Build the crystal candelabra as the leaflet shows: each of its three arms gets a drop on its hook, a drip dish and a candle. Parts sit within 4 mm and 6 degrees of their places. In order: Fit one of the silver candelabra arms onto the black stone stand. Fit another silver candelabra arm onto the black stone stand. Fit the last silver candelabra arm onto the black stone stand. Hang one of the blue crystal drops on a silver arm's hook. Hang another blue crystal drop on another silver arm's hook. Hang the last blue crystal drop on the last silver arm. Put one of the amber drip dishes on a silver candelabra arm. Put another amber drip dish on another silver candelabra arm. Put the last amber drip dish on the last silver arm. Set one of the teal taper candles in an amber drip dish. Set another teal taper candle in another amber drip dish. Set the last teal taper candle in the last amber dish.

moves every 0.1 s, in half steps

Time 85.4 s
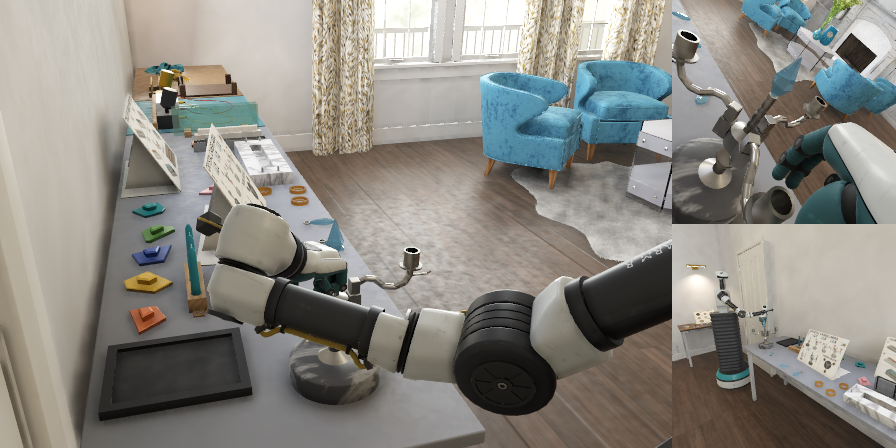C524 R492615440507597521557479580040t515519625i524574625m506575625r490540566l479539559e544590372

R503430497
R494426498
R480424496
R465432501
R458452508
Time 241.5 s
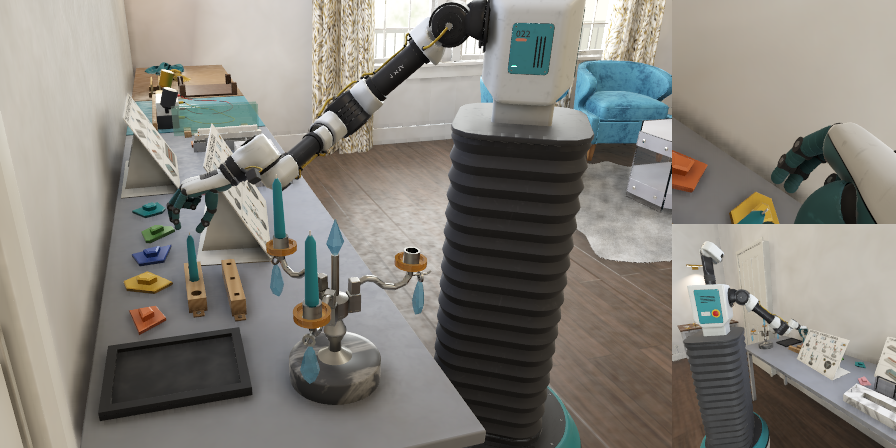C524 R418634550467594490410466473032t515523625i523570625m507570626r490540566l478539560e509587623

R503530497500502500500
R503548497
R503552497
R503550499
R503540499t500506500i500495500m500494500
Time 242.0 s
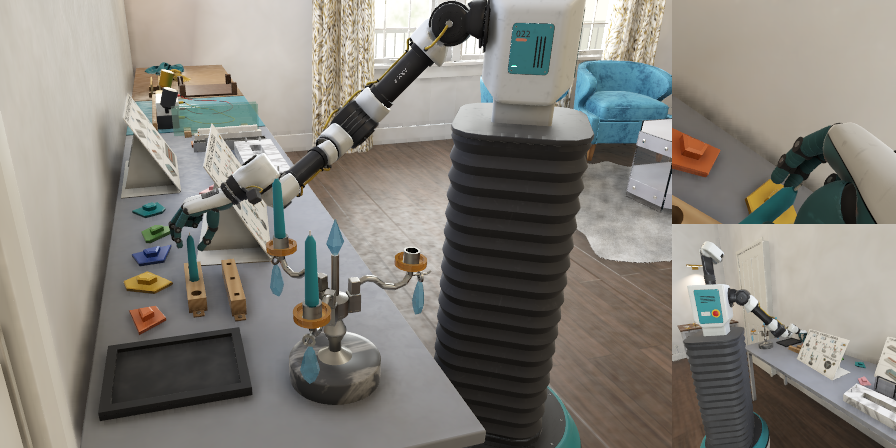C524 R418645549467594491410466474032t515523625i523570625m507570626r490540566l478539560e513593616

R502524501
R502512501t500506500i500495500m500494500
R502502501t500505500i500495500m500494500
Rt500505500i500495500m500494500
Rt500505500i500495500m500494500
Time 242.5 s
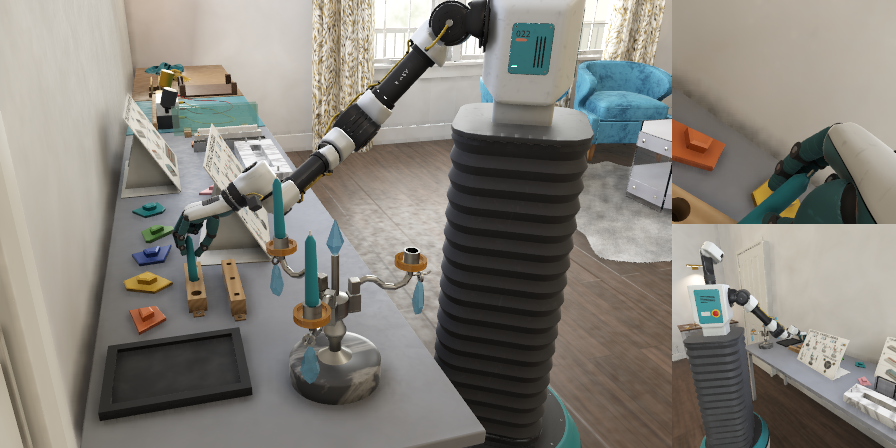C524 R418649549467594491410466474015t515531625i523562625m507561626r490540566l478539560e514594614

Ri500495500m500494500
Rt500500499i500495500m500499499
Rt500507498i500498499m499497498r500500499l501500499
R502498501t501514496i499497498m499495497r500500497l501501498
Rt501516495i499497498m499494497l501500497
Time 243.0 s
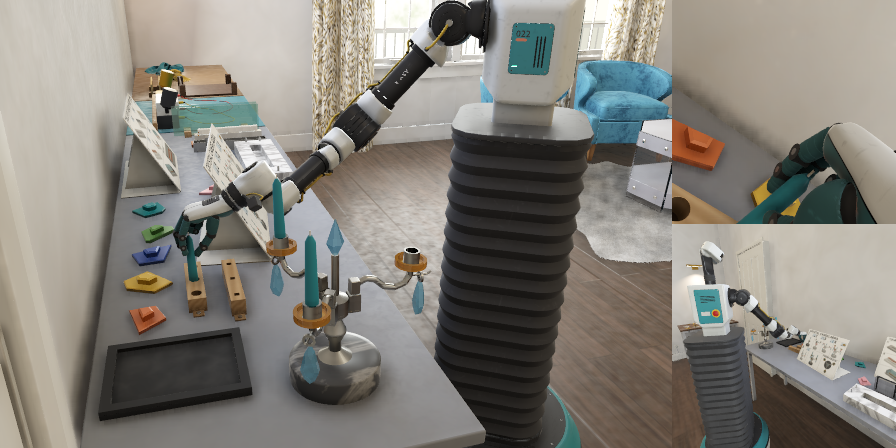C524 R418649549467594491410466474011t515533624i524560625m506559625r490541564l479539559e514594614

Rt501512497m500495498r500500497l501500497
R502484501t501510497i499495498r500500497l501500497
R502460501i499494498m500494498r500500497
R502442501r500500497l500500498
R502438501t500511497r500500497l500500498
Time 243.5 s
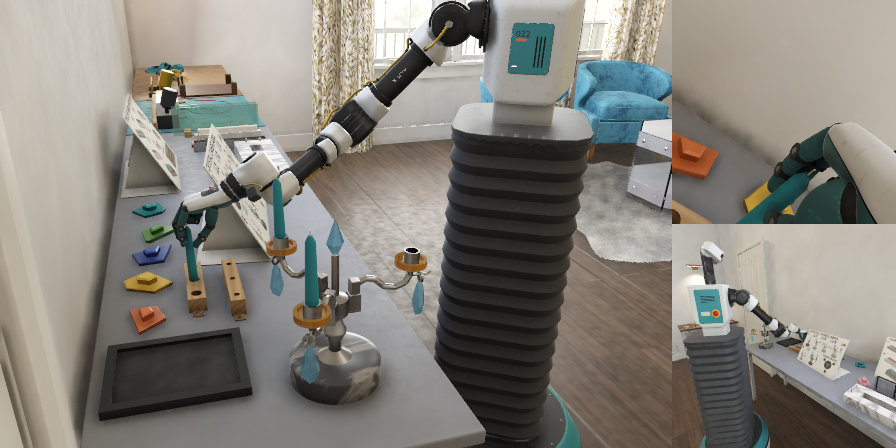C524 R418642549467594491410466474011t515534624i524560625m506559626r490540560l479539555e512592617

R504452501t500512496m500494497l500500498
R503472499t501513496i499494498m500494497r500501497l500501498
Rt501514496
R503496499l500501499
Ri499493498r499501499l500501499
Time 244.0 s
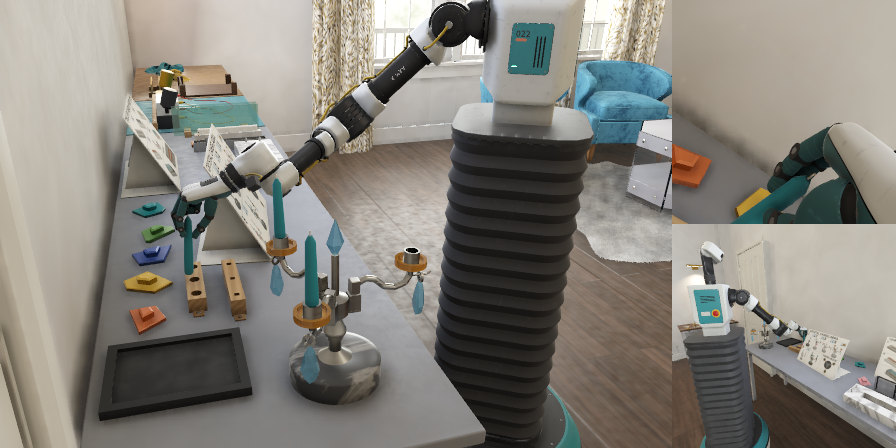C524 R418637549467594491410466474010t515534624i524560625m506558625r490541557l479540552e510590620

R507494498500498500500t500514495
R527484482503492499500r500501499l500501499
R550474464507486498500
R574462448510478495500
R588456444511476493500
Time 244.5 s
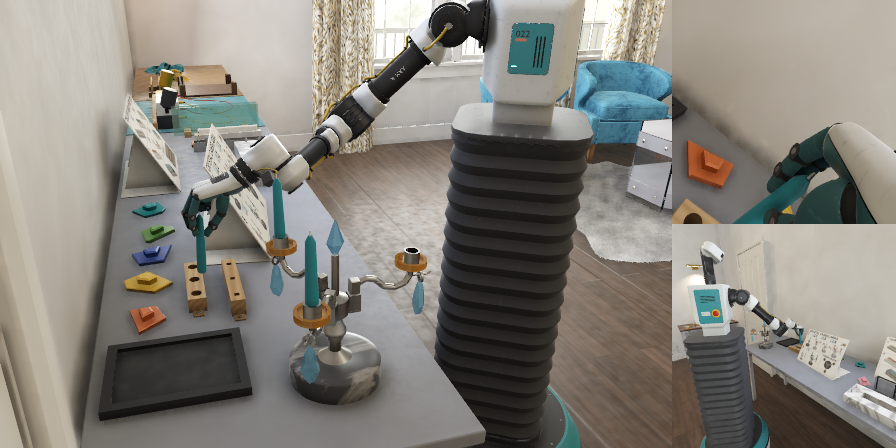C524 R429633542470595492412469463010t515534624i524560625m506558625r490542556l478541551e511590622

R596450445511474493500
R597450448511474493500
R600450453509474490500
R600448457509474490500
R604446460509472490500
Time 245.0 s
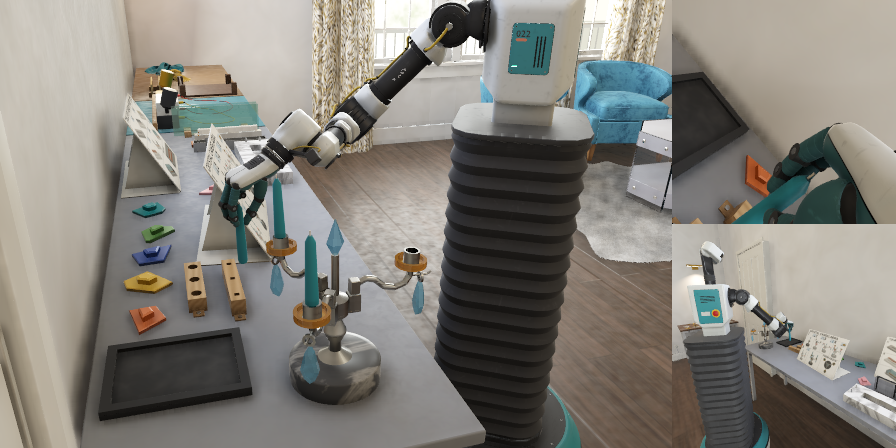C524 R453621530478597494421479442010t515534624i524560625m506558625r490542556l478541551e512591622

R603446462509470490500
R602446464507468492500
R602446464507466492500
R600446463504462493500
R596448458504460495500
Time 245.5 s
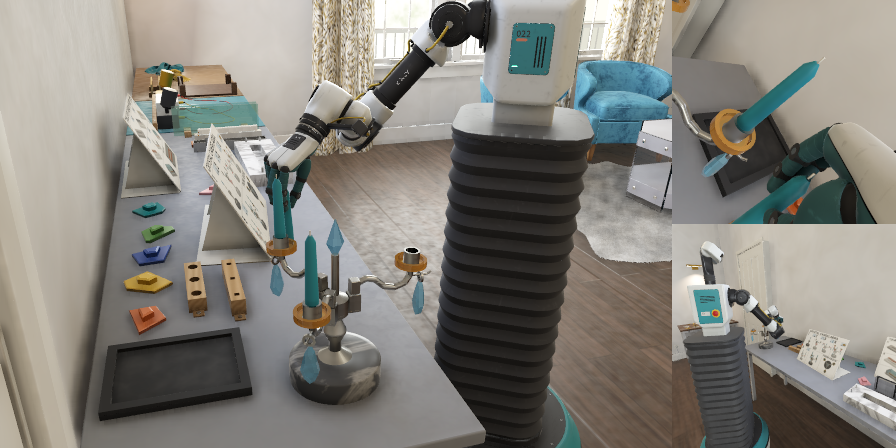C524 R478609522485599495440487421010t515534624i524560625m506558625r490542556l478541551e515595617

R588452451501458496500
R580454442497458497500
R572458435494460498500
R569462432492460498500
R568462428492460498500
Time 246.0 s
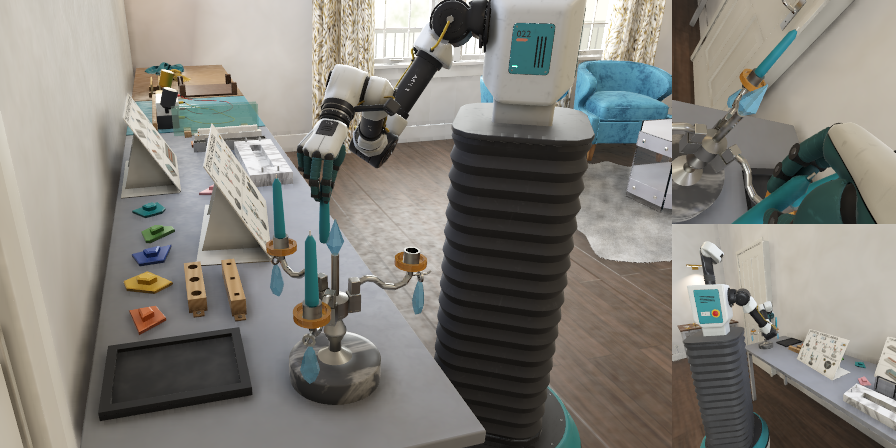C524 R497599507490599487471485406010t515534624i524560625m506558625r490542556l478541551e524601601

R567462429492460499500
R568464434492460499500
R570466441492460498500
R573466450492460498500
R573466457492460498500
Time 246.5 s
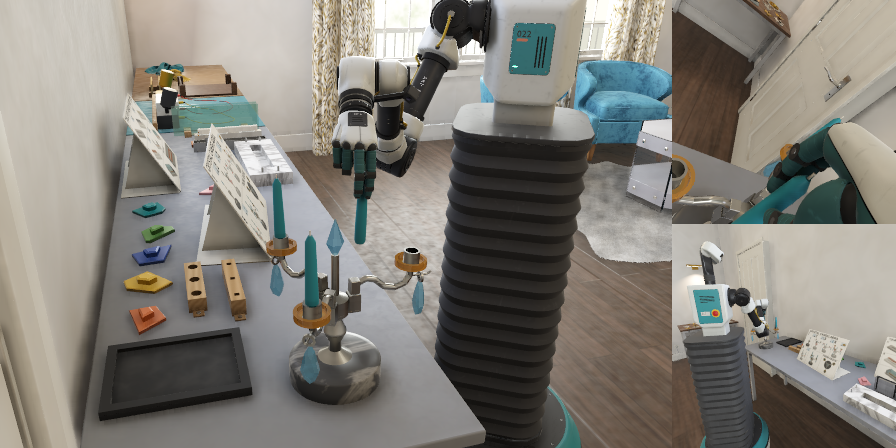C524 R514591492497598479504479402010t515534624i524560625m506558625r490542556l478541551e534601582

R574468467494460498500
R572470473496460499500
R572476479496458499500
R569484483494460500500
R556500489496466501500
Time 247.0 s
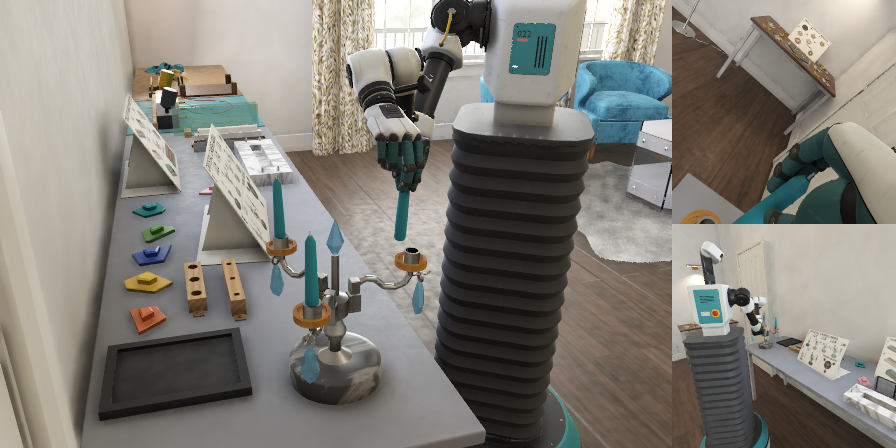C524 R529586486505597476533476409010t515534624i524560625m506558625r490542556l478541551e540598572

R544514493496476499500
R526514498498486499500
hold
hold
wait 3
R503498503
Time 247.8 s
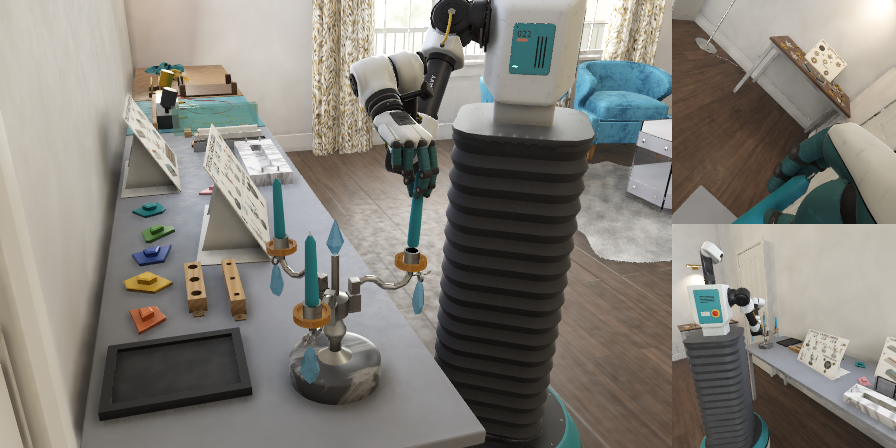C524 R535589485508596475544474414010t515534624i524560625m506558625r490542556l478541551e543599571

hold
hold
hold
R500500500501500498500
R498502499
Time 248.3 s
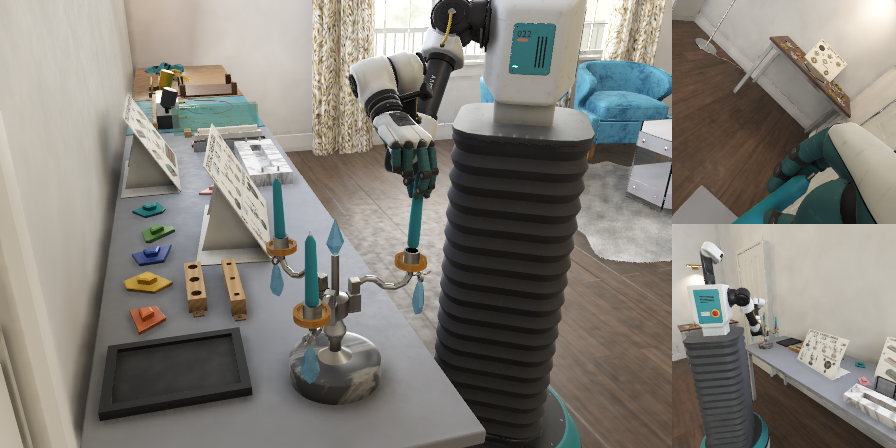C524 R535589485508596475544474414010t515534624i524560625m506558625r490542556l478541551e543599572

R500506500501500498500i498492497r499501500
R501506503
R503506503
R504504501
R504506499
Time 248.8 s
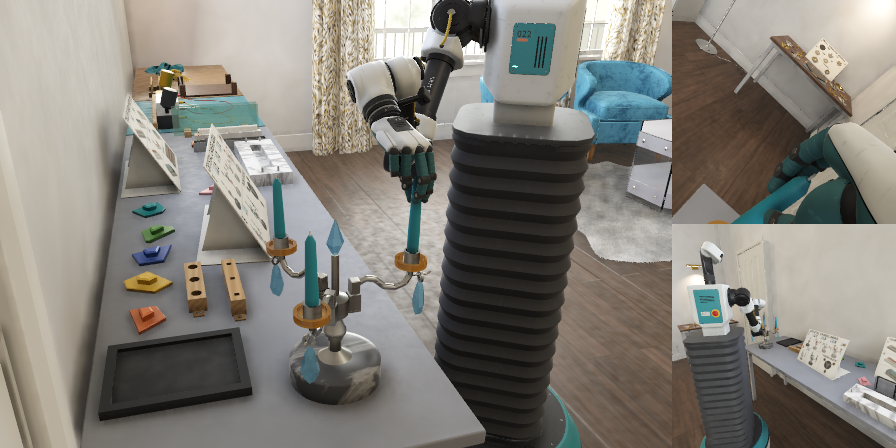C524 R534591485509597475543474414010t515534624i523559625m506558625r490543556l478541551e542600573

R502506501
hold
hold
R504496501
hold
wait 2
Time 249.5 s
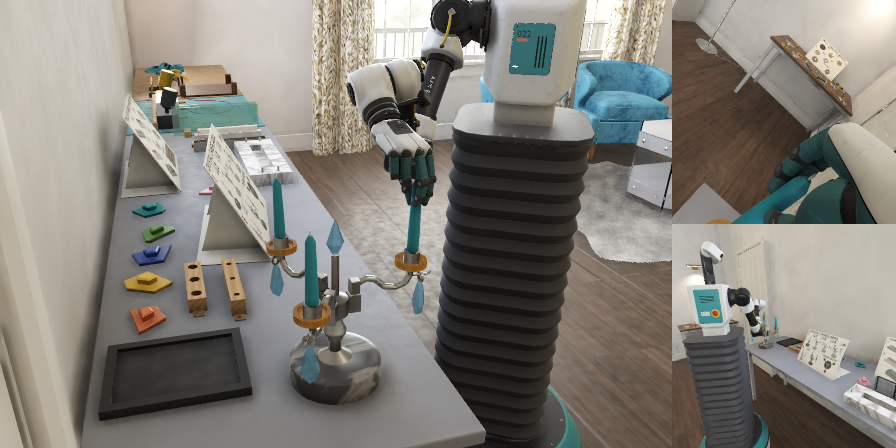C524 R534592485509596475543474414010t515534624i523559625m506558625r490543556l478541551e542600573

R504506501502500501500
R504516499
R504522499501500503500
R502518501
R502512501
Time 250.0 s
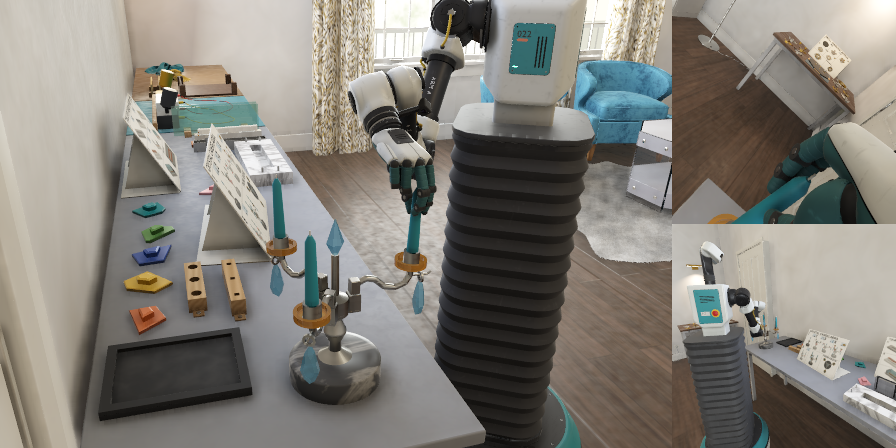C524 R534597484508597476544475414010t515534624i523559625m506558625r490543556l478541551e544601574

R502506501500500500500t500511497i499495498m500496499
Rt500504499i500498500m500499500
Rt500499500i500501500m500501500
Rt500497500i500503500m500503500
Rt500495500i500505500m500505500
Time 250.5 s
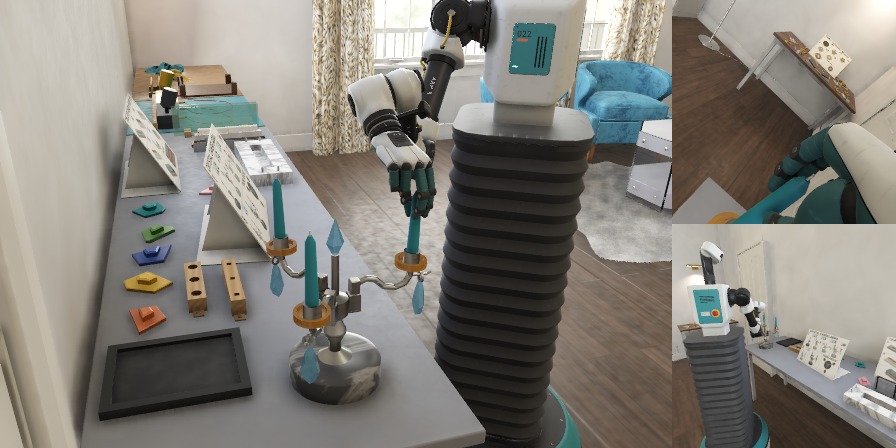C524 R534597484508597476544475414015t515531625i523562625m506560625r490543556l478541551e544602575

Rt500491500i500510500m500511500r500499502l500500503
Rt500493500i500507500m500508500r500498506l500499503
Rt500496500i500504500r500499504l501498506
Rl501499504
Rr501498503l500500503
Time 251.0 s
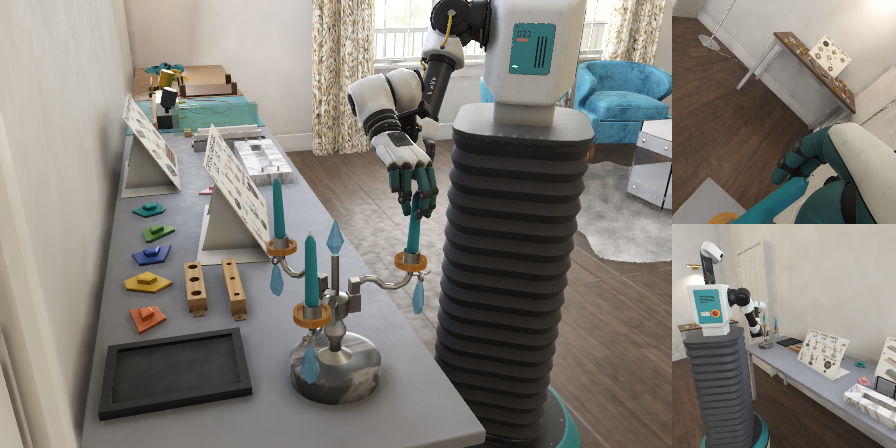C524 R534597484508597476544475414030t514524625i523569625m506569625r490541561l478540556e544602575

Rr501498504l500500502
hold
Rr500501503l501499502
hold
hold
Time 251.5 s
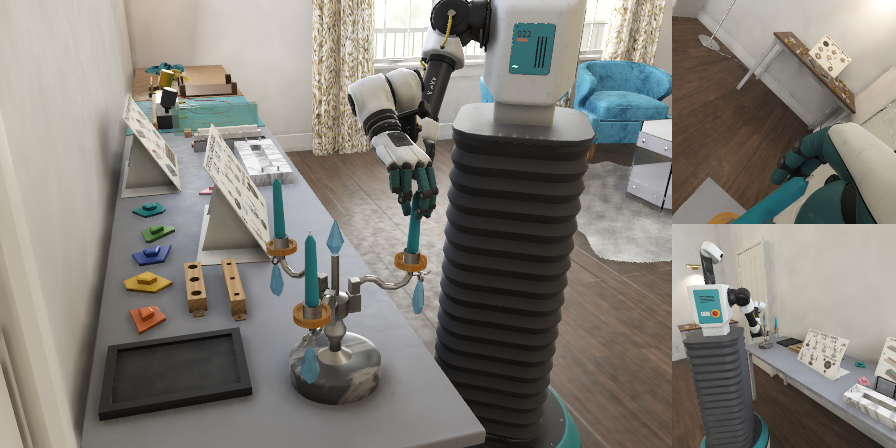C524 R534597484508597476544475414030t514524625i523569625m506569625r491540566l479539559e544602575

R504468501t501492500i500508500m500508500
R504440501t501485500i500515500m500515500
R502416501
R504418508
R510426535
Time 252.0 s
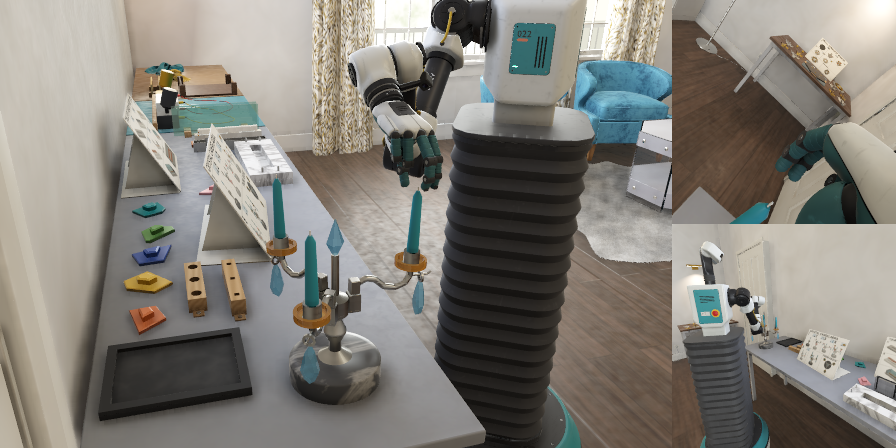C524 R535583485508597476544475414059t515510625i523584625m506584626r490540566l479539559e541597569

R520444568501500503500
R535464593
R549478600500500500500
R550490590
R544492571
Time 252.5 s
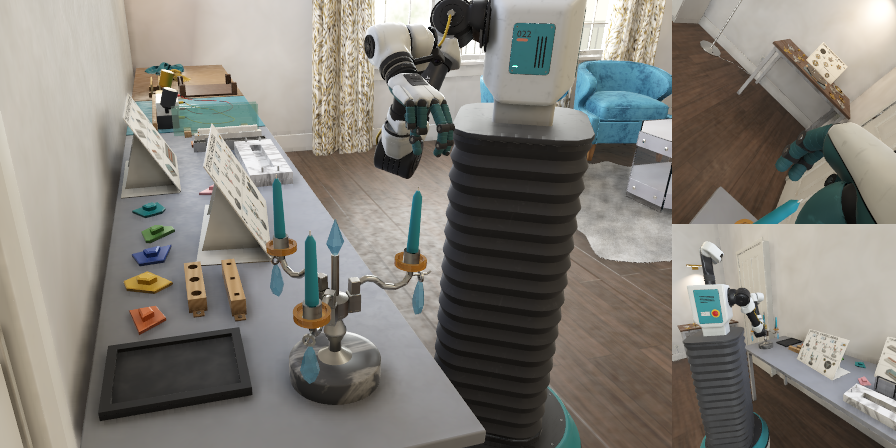C524 R543576506507597476543475413060t515509625i523584625m506584626r490540566l479539559e537601578

R528494543501498498500
hold
hold
hold
hold
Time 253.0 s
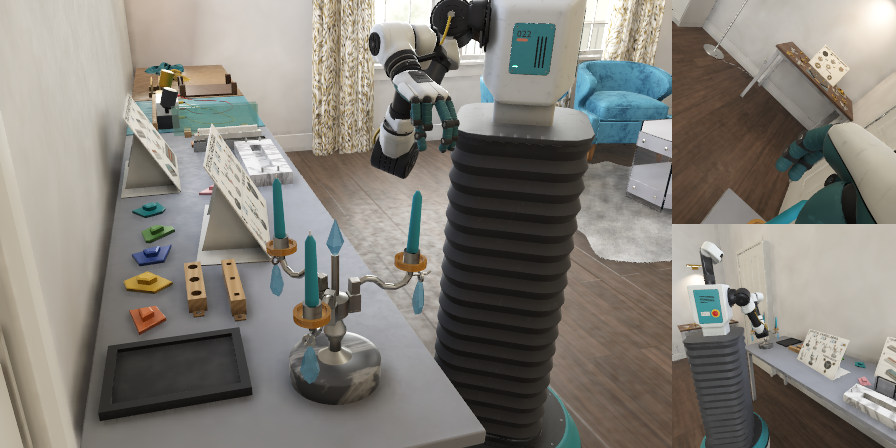C524 R545576510508597476544475414060t515509625i523584625m506584626r490540566l479539559e536602582

hold
hold
R504498499
hold
hold
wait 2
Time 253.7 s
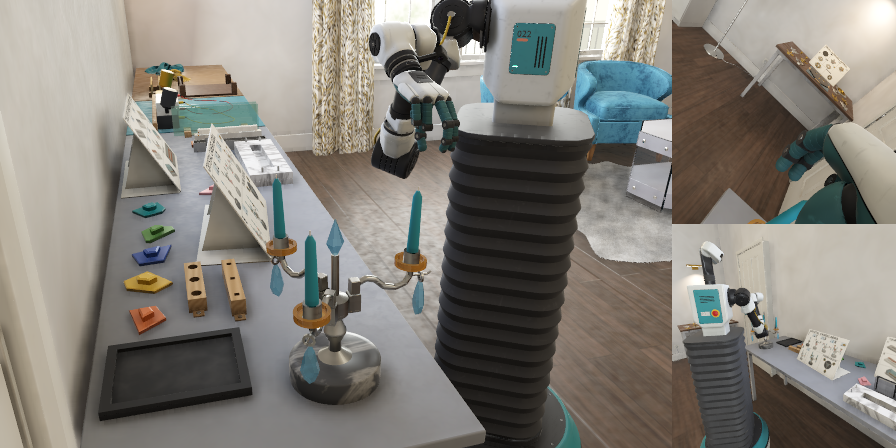C524 R545576510508597476544475414060t515509625i523584625m506584626r490540566l479539559e536602582

hold
hold
hold
hold
hold
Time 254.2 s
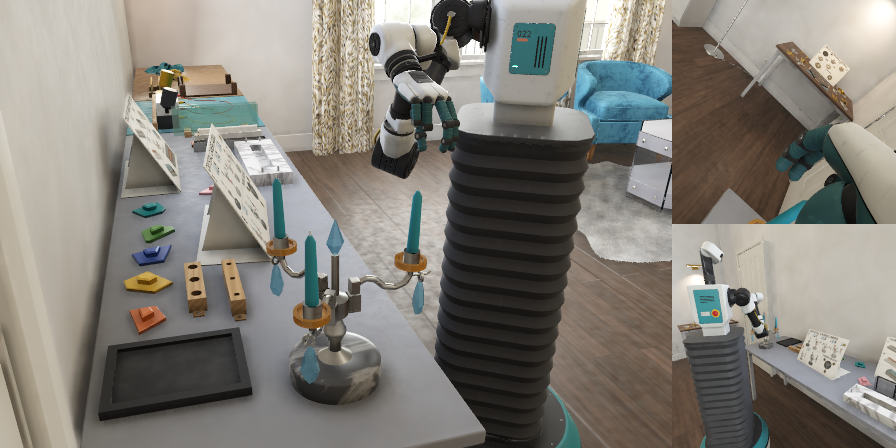C524 R545576510508597476544475414060t515509625i523584625m506584626r490540566l479539559e536602582

done
